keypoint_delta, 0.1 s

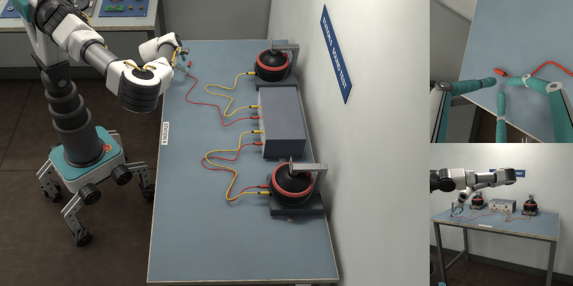R -133 1081 1305, 27 71 65, -27 71 -65, 20, tips 0 -16 199, 14 8 200, -15 8 199. Base. Camera 1128, 0 77 63, 100 0 0

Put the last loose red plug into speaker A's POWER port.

R517521523501503496503497502t500499500i500500500m500500500 B500500500
